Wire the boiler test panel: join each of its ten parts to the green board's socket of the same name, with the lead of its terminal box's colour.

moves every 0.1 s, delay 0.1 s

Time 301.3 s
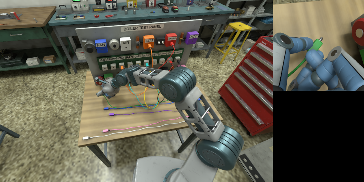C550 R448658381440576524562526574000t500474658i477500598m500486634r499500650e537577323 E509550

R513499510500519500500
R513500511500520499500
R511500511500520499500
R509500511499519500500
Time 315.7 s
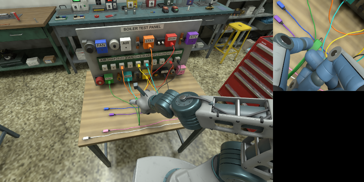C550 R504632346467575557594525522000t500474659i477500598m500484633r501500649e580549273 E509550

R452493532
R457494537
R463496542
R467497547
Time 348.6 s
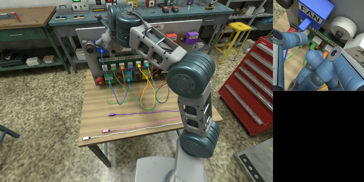C550 R473589396472577557596527511006t500461658i477500598m500486635r499500651e538556312 E509550

R553508483500516499500
R552512484500516499500
R551514485500516499500
R551516485499516499500
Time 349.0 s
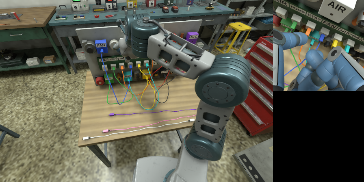C550 R495592389485577562596527490006t500461658i477500598m500486635r499500651e551551302 E509550

R550519485499516499500
R549521485500516499500
R548521485500516499500
R548522485500516499500
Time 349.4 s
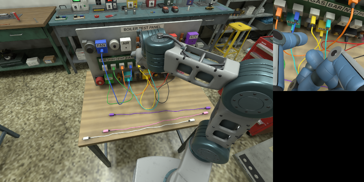C550 R516600383500577564591526469006t500461658i477500598m500486635r499500651e562549294 E509550

R547524485499516500500
R547524485499516500500
R547524486500516499500
R545525486500515499500
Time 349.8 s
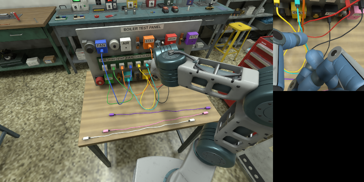C550 R534609377513577563583527451006t500461658i477500598m500486635r499500651e571549288 E509550

R545526486500515499500
R546527486499516500500
R545527486499516500500e504502491
R545527487500516499500
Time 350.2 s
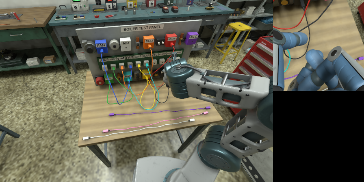C550 R556621370529576558568526432006t500461658i477500598m500486635r499500651e576549284 E509550

R545528486500516499500
R544529488500515500500
R544529488500515500500
R545529487500516500500
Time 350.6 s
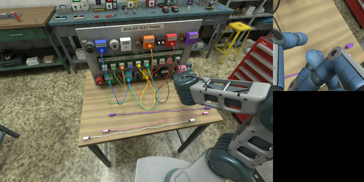C550 R576633365542576550551526418006t500461658i477500598m500486635r499500651e577549282 E509550

R544530488500516499500
R543530490499515499500
R543529490500515500500e497514508
R542530491500515500500e498523504
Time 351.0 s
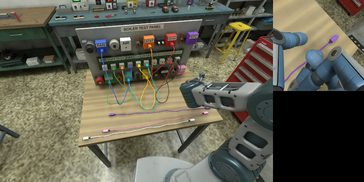C550 R594646360553576539531525408006t500461658i477500598m500486635r499500651e576551286 E509550

R542532490500515500500e499529507
R540533495500513500500e502530510
R533531499500509500500e504526510
R524526499e505519509
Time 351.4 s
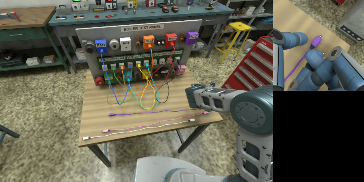C550 R612660357560576526511525404006t500461658i477500598m500486635r499500651e575562289 E509550

R512515501
R504505501
R500500500
hold
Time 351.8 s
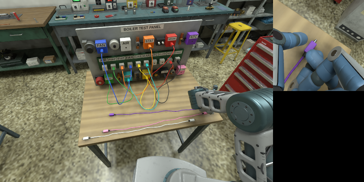C550 R617665357560576526510525404006t500461658i477500598m500486635r499500651e577567292 E509550

hold
R501504501501498507500
R502508501502497514500
R503511500502497515500
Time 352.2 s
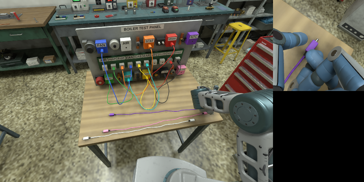C550 R617666357555579527510526404006t500461658i477500598m500486635r499500651e578566291 E509550

R501511500501498511500
R500511502500500503500
R500510504500501495500
R498508503499502488500e482518515
